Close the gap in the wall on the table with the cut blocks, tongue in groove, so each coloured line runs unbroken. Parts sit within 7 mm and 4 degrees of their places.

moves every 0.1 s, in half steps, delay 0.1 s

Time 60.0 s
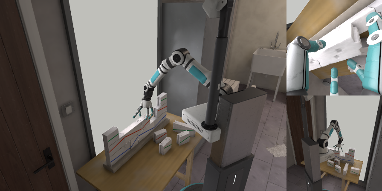C526 R494726604483596479580501440071t500455647i599468639m525534646r475535646l395466635e558590574

R570464460500502500500i508497494
R591486452500506500500i507498495
R600518458497510500500i505499496l498499499
R594554472497512500500i504499497
R582588491499514499500
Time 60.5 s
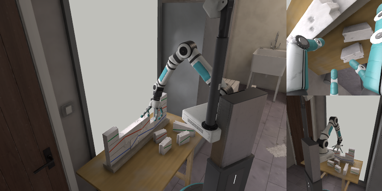C526 R514724594481596479577501436078t500453647i611464631m528538647r472538647l387464629e567578570

R568606502499514499500
R551608508499512499500
R535592509501510499500
R520564505503506500500
R510534501
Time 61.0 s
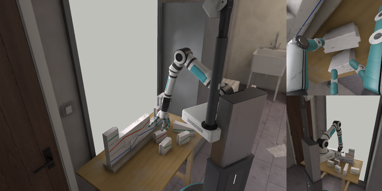C526 R528750596480596480569499428078t500453647i613463629m528538647r472538647l387463629e564592582

R503512500
hold
hold
hold
R503514500t500504500m498498500r502497500
R503532500t500507500m496495500r504494500
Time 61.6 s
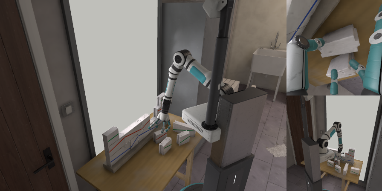C526 R528753596480596481569500428078t500453647i613463629m528538647r472538647l387463629e563595584

R504546499t500510500m494492500r506492500
R501546499t500511500m493491500r507491500
R501534499t500511500m493491500r507491500
R501518499t500501500m494492500r503495500
R504508499m502500500r503495500
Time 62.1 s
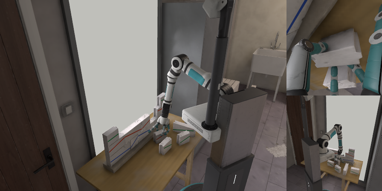C526 R528763596480596481569500428054t500465647i613463629m520530647r480528647l387463629e560604587

Rt500509497m499494498r503496498
Rt500523491i497501503m494487494r509488494l503501503
Rt500531484i494502505m487479488r513482488l506502505
Rt500524488m489482491r510486491l504501504
R501496499t500507497i501500499m498494498r501494498l499500499
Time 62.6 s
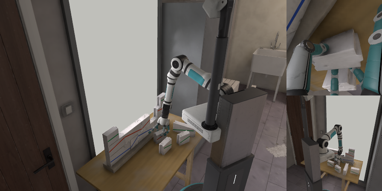C526 R528764596480596481569500428045t500468646i610464632m517528646r486523645l390464632e560606588

R501494499t500497501i504499496m504502502r496500501l496499496
Rt500497501i505498496
R503494500t500498500m504502501r496500501
R503494500t500498500m503502500r497500500
R503492500t500497500m503503500r497502500l500500501
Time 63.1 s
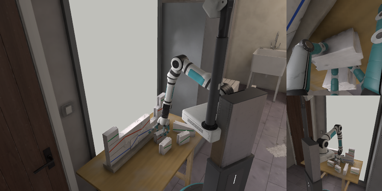C526 R528764596480596481569500428050t500464647i612463629m519529647r484524646l388464630e560605588

R501486499t500494500m504505500r493508500l500500501
R501476499t500492500m506506500r492511501l499500500
R501458499t500490500m507507500r492511501
R504446499t500494499
R504456499r497504500
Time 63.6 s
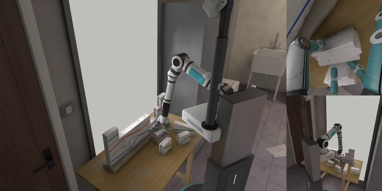C526 R528759596480596481569500428072t500455647i613463629m525536647r475534647l388464630e561600586

R503476500m501501500
hold
hold
hold
hold
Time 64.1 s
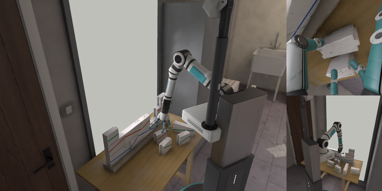C526 R528753596480596481569500428079t500452646i613463629m528539647r472538647l387464629e563595584

R504514499500496500500t500501501m499498500r501498500
R506532497500490500500t500504501m497495500r503496500
R504544499500490500500t500508500m495492500r505493500
R503546500500494500500t500510500m494491500r506491500
R504536499t500511500m493491500r507491500
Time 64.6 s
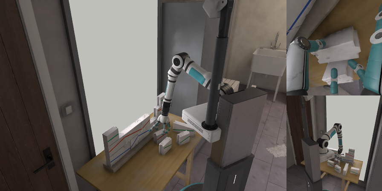C526 R529760596481596480573500432067t500458647i613463629m524533647r476533647l387464629e561601586

R503520500t500511500m493491500r507491500
R501506499t500501500m499499500r504496500
Rt500503499m499497499r501499500
Rt500513495i498501501m494488495r505493496l502500502
Rt500524489i496502504m489481491r510485492l505501504
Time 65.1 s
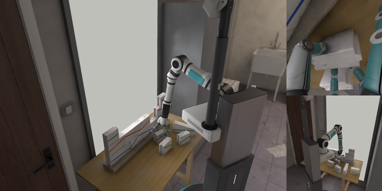C526 R529764596482596480573500432051t500465647i612463629m519529647r482525647l387464629e560606588

Rt500522491m490483492r509487493l504501504
Rt500506498i500499500m498495498r501497499l499500500
R503496500t500497501i502499498m503502501r496502502l496499497
R503494500r496503502
Rt500497500m503502501r496502501
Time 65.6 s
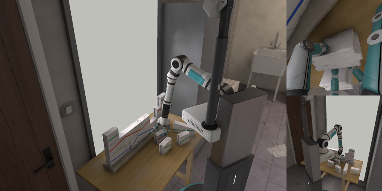C526 R529764596482596480573500432047t500466647i610464632m517528647r485524646l389464631e560606588

R501494499m503502500r498502500
R501492499t500496500m503503500r497503500
R503486500t500494500m504505500r495507500
R503478500t500492500i502499498m506506500r493509500
R504458499t500491500m507507500r492510500
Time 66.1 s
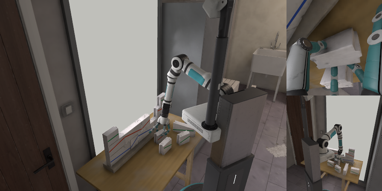C526 R529762596482596480573500432060t500460647i610464631m521532647r480528647l387464629e560604587

R503446497t500494499m505505499
R501456499t500498499
R503476500500498500500i501500499
hold
hold
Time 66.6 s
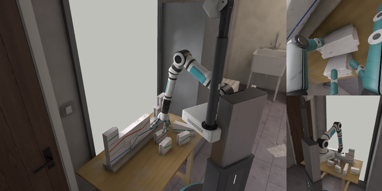C526 R529753596482596480574500432079t500452646i612464630m528539646r472538647l387464629e563596584

Ri502499498
hold
R501500499t500501500i502500498m500499500r501498500
R503514497499494501500t500505500i501500499m497496500r504495500
R503530497499490501500t500508500m495493500r505493500
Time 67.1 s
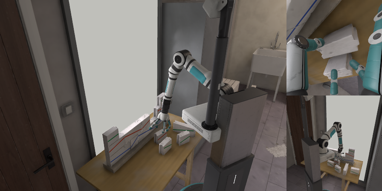C526 R529753596482596480574500433078t500453646i612464630m528539646r472538647l387464629e563596584

R504544499500490500500t500510500m494491500r506492500
R503548500t500511500m493491500r507491500
R503536500t500511500m493490500r507491500
R503518500t500502499m499499499r502498499
R501506499t500512494i499500501m496492496r505493495l503501503
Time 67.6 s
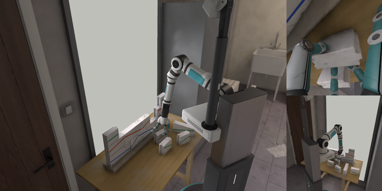C526 R529763596483596478578499437053t500465647i611464631m519529647r481527647l387464629e560605588

Rt500522488i496501503m492483491r510486491l506502505
Rt500526485i494502505m489479489r512483489l506502505
Rt500524487i494502505m490480490r509485492l506502505
R503496500t500526487i494502505m490479491r509483492l506502505
R504480499i494502505m491479491r507482492l506502505
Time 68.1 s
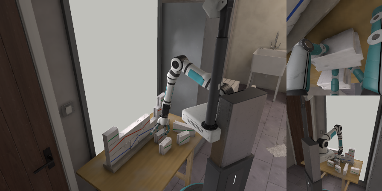C526 R529764595483596478578499437044t500468644i605466636m516527645r486523643l394466635e560606588

R504460499i495502504l506502504
R503428503501498501500
R503402506m493479490r505481491
R504380516500494500500l504501502
R506372525500492500500r504481491l505502503
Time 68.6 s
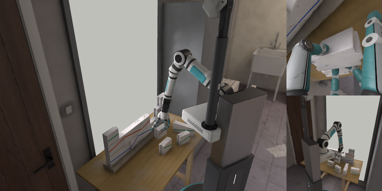C526 R529748596483596479578500438044t500468645i599468640m516526645r487523644l402468640e564594584

R505370538500490500500t500527486m493479490l506502503
R501372545499488499500
R489376554499486499500m494479490r503480491l504501502
R480382561500486500500l504501502
R465402570500488500500
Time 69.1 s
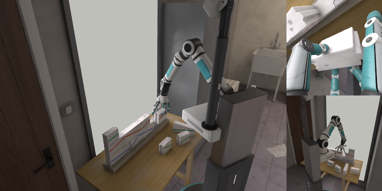C526 R529718606485596477584500446044t500468645i599468640m516526645r487523644l408470644e576575575

R454428576497490500500
R443464573497492500500m495478491r502480491
R440494564500494500500
R451510544
R469512526m496478491r501479491
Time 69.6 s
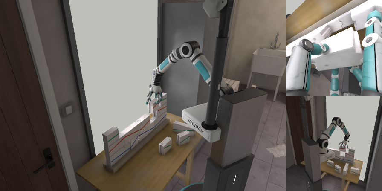C526 R514704626488596475589499453044t500467645i599468640m516525645r486522644l411471645e574579579

R487506510
hold
Rt500528485m497479491
hold
Rm498478491r500480491
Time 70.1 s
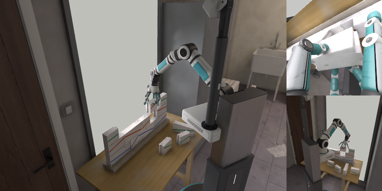C526 R511706628488596475588499453043t500467645i599468640m516525645r486522644l411471645e571584581

R504500499500504500500
R503504497500508500500
R503504497
R503504500t500527486m499479491r499479491
R503506500
R503506500
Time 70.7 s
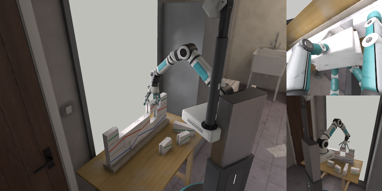C526 R511707628487596475587499450043t500467645i599468640m517525645r486522644l411471645e571584581

R503506500
R503506500t500528485m500479491r498479491
hold
hold
Rt500528486m501479492r497479492
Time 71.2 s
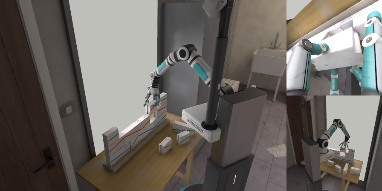C526 R511710628487596475587499450043t500467645i599468640m517525645r486522644l411471645e570586582

hold
R503498497
R503508497
R504520499t500529484m502479492r496479492
R503536500
R503550500
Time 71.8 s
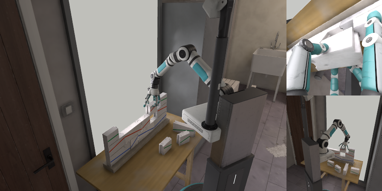C526 R511712628487596475587499450044t500466646i599468640m517525645r485521644l411471645e570587583

R504554499
R504554499
R503546500t500528485m503479492r495479492
R501538499
R501524499
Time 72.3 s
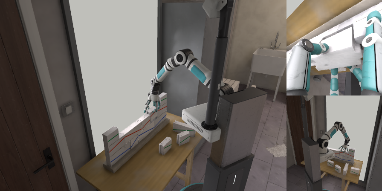C526 R511727628487596475587499450044t500466646i599468640m517524645r485521644l411471645e566595587

R504516499
hold
R504500499m504479493r495479492
hold
hold
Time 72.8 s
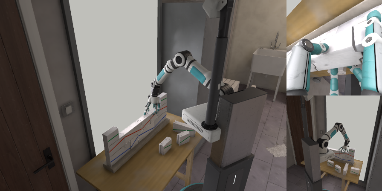C526 R511731628487596476587499450044t500466646i599467640m518524645r485521644l411471645e565598588

Rt500515494i501500500m500490497r498489497
Rt500499500m499500500r500499500
R501496499m501500500r499500500
R501496499m501500500r499500500
R501494499t500500499m502500500r499500500
R501492499m502500500r499501500
R500480494t500496500m504504500r496504500l498499499
R497464489t500491501i505499496m508509500r490512501l488496493
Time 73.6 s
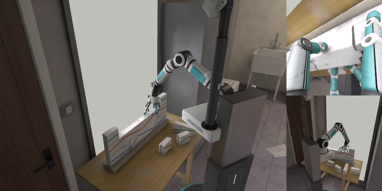C526 R511731628487596475587499450049t500463646i599467641m518527646r484523645l411471645e565598588

R498436479500492500500t500491500i510498492m508510500r490513501l482494489
R507418470500478500500t500495500i507498494m505507500r493509501l482494488
R531422457499452501500t500499500i512496490m502503501r497504501l488496491
R556444448496428501500l493498494
R571472447494412500500i508498493
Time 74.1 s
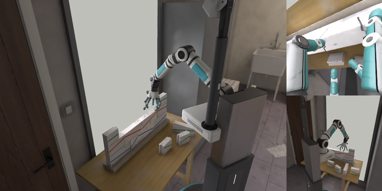C526 R513715622491596474594500467074t500454646i604466637m527536646r474536646l391464633e569586581

R579492451496406499500
R583508452496404499500i504499497l498499498
R584518454496404499500
R586526452497404497500i503499497
R584532454499404499500
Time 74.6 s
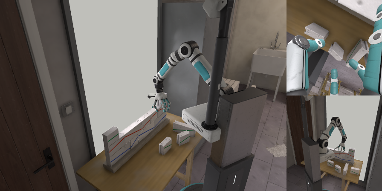C526 R531713610513595472591500541075t500455646i611464631m527537647r473536647l388464630e571579575

R587540454499404499500
R589548455499406499500
R589556455500406497500
R586562458501408499500
R573560465500422500500
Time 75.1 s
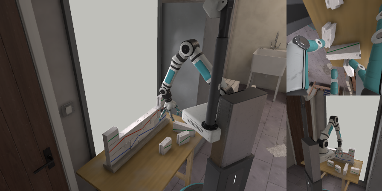C526 R557726597532594494518500598074t500455646i613464629m527537647r473536647l387463629e570575570

R560556472500438500500
R549554478500450500500
R539554480500460500500
R531552485500468500500
R524552490501476501500
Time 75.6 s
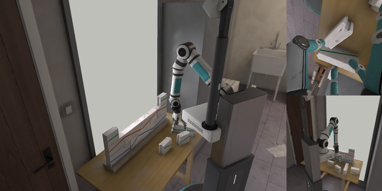C526 R572741591531594512463501593074t500455646i613464629m527537647r473536647l387463629e565582573

R518548493501484501500
R511538494500490500500
R504524499
R503510500
hold
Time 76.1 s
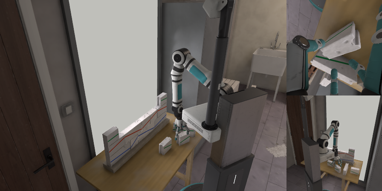C526 R575753589529594516450501587074t500455646i613464629m527537647r473536647l387463629e559592578

hold
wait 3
R500500500
hold
hold
R503498500
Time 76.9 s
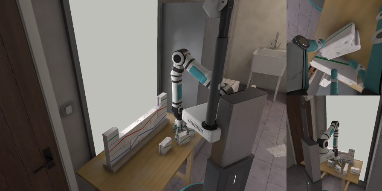C526 R575753589529594516450501587074t500455646i613464629m527537647r473536647l387463629e559592578

hold
R503502500t500501500m499498500r501499500
R503516500t500504500m497496500r503496500
R501530499t500508500m495493500r505493500
R501542499501500501500t500510500m494492500r506491500
R501548499t500511500m493491500r507491500
R504536499t500505500m499499500r502497500
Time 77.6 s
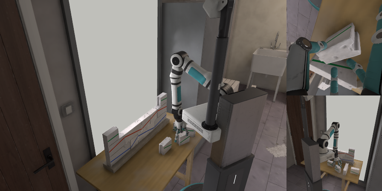C526 R575759589529594516450500587059t500462646i613464629m522530647r478530647l387463629e557598580

R503520500t500507498i498500502m495494498r504494498l501501501
Rt500517492i494502505m491486493r509487493l504501503
R501502499t500526486m485479488r514479488l506502506
Rt500527485i494502505r514479488l506502505
Rt500527485i494502505m487479488r512479488l506502505
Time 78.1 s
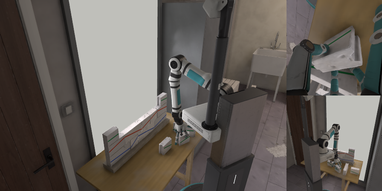C526 R575765589528594516450500587046t500469645i608465633m517525646r483526645l391464632e555604582

R501496499i494502505m489479489l506502505
R503480500i494502504m490478489r511478489l506502504
R503458500i494502504r510478489l506502504
R503424500i494502504l506502504
R499394501i494502504l506502504
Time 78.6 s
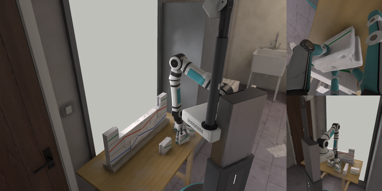C526 R575761589528595516450500587044t500469645i599468640m516525645r484525645l400467640e556600581

R492378509500498500500
R482378516500496500500
R469382526499492499500m491478489r509477489
R458382534499490499500
R448386542499490499500
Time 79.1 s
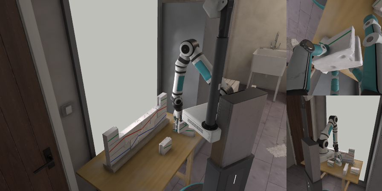C526 R572734592527595517448499586044t500469645i594470644m516525645r484525645l406469643e571572567

R441392549500488500500i500500499m492477488r508477488
R434398556500486500500
R430404560501486499500i499500500r507476488
R424410563501486499500i496501502m492477489
R420418565500484500500
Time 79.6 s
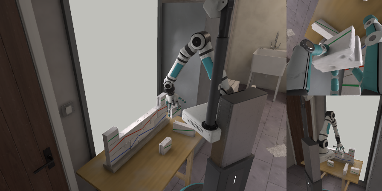C526 R554703607526595520438500579044t500469645i593470643m516525645r484525645l406469643e583561555

R416426569500482500500
R415434573500482500500
R410448577501482501500
R409466576501482501500m494477489r506476489
R422496566501484501500
